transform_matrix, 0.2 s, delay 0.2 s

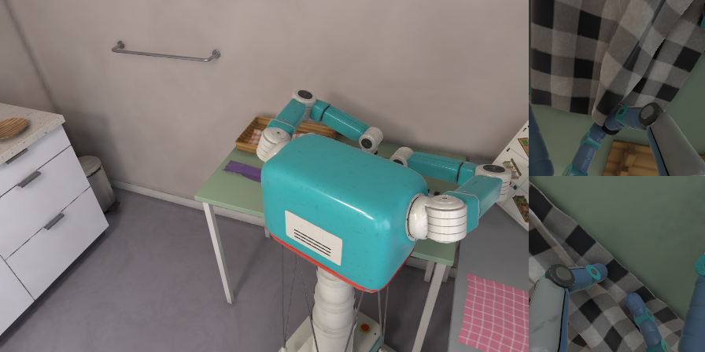R 376 -21 14, 2 0 -100, -23 97 -1, 29, tips 0 -21 123, 96 0 109, 0 21 123, -96 0 109. L 390 114 38, 0 0 -100, -22 -98 0, 0, tips 0 -5 113, 99 0 106, 0 -17 119, -96 0 108. Base. Camera -736 -462 1095, 55 56 -62, 66 -75 -9
right matrix: -0.972 -0.235 0.018 0.376 -0.235 0.972 -0.003 -0.021 -0.017 -0.007 -1.000 0.014; gripper: 0.029; thumb: 0.000 -0.021 0.123; index: 0.096 0.000 0.109; middle: 0.000 0.021 0.123; ring: -0.096 0.000 0.109
left matrix: 0.976 -0.217 -0.003 0.390 -0.217 -0.976 -0.003 0.114 -0.002 0.003 -1.000 0.038; gripper: 0.000; thumb: 0.000 -0.005 0.113; index: 0.099 0.000 0.106; middle: 0.000 -0.017 0.119; ring: -0.096 0.000 0.108
base: 0.000 0.000 0.000

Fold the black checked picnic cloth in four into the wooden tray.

right matrix: -0.972 -0.235 0.018 0.376 -0.235 0.972 -0.003 -0.021 -0.017 -0.007 -1.000 0.010; gripper: 0.027; thumb: 0.000 -0.019 0.123; middle: 0.000 0.019 0.123
left thumb: 0.000 -0.008 0.111; index: 0.098 0.000 0.107; middle: 0.000 -0.007 0.114
